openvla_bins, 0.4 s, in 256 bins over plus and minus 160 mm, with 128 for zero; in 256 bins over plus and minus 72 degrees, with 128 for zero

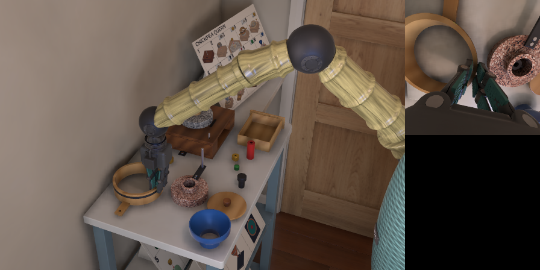R -135 146 1645, 0 80 60, 92 24 -31, 11. Camera 1158, 0 -80 -60

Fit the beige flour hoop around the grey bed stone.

148 66 130 128 119 121 0
